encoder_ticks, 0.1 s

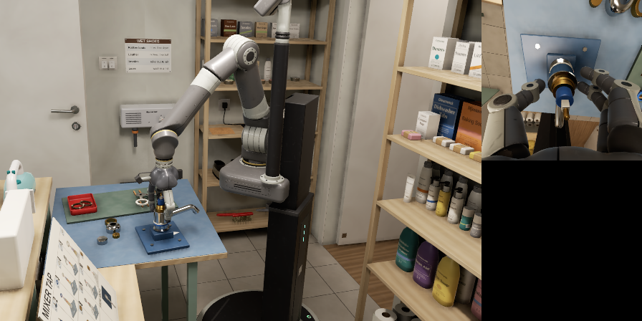R joints -90 22 -28 122 -1 47 83, 257 392 112, 3 -4 -100, 75 -66 5, 61, tips 0 -44 176, 30 42 178, 0 41 178, -30 120 162. Torso joints 773. Base. Camera -562 1661 834, 37 -87 -33, -91 -40 5
1029,2296,1731,3431,2036,2585,2996,61,0,-44,176,30,42,178,0,41,178,-30,120,162,773,0,0,2048

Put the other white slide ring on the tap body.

1023,2278,1724,3430,2017,2606,2999,62,0,-44,176,30,42,178,0,41,178,-30,124,158,773,0,0,2048
